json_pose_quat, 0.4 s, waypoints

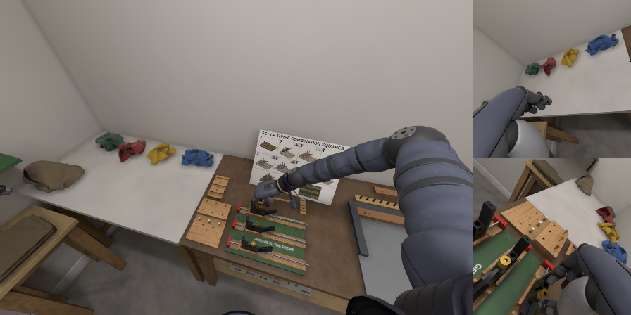R 503 -217 90, 4 7 -100, 36 93 8, 10, tips 15 29 124, 15 64 125, 7 43 74, -10 40 66, -21 39 60. L 372 371 478, 0 0 -100, -100 0 0, 96, tips 15 12 123, 21 -106 124, 4 -106 125, -13 -107 122, -28 -104 102. Base. Camera 131 -19 746, 71 -18 -68, -24 -97 0
{"right": {"position": [0.503, -0.217, 0.090], "rotation": [0.012, 0.182, 0.983, 0.038], "gripper": 0.010, "thumb": [0.015, 0.029, 0.124], "index": [0.015, 0.064, 0.125], "middle": [0.007, 0.043, 0.074], "ring": [-0.010, 0.040, 0.066], "little": [-0.021, 0.039, 0.060]}, "left": {"position": [0.372, 0.371, 0.478], "rotation": [0.000, 0.707, -0.707, 0.001], "gripper": 0.096, "thumb": [0.015, 0.012, 0.123], "index": [0.021, -0.106, 0.124], "middle": [0.004, -0.106, 0.125], "ring": [-0.013, -0.107, 0.122], "little": [-0.028, -0.104, 0.102]}, "base": [0.000, 0.000, 0.000]}

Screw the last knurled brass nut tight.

{"right": {"position": [0.502, -0.219, 0.085], "rotation": [-0.006, -0.247, 0.968, 0.032], "index": [0.015, 0.065, 0.125], "middle": [0.006, 0.043, 0.074]}, "left": {"position": [0.372, 0.371, 0.479]}}
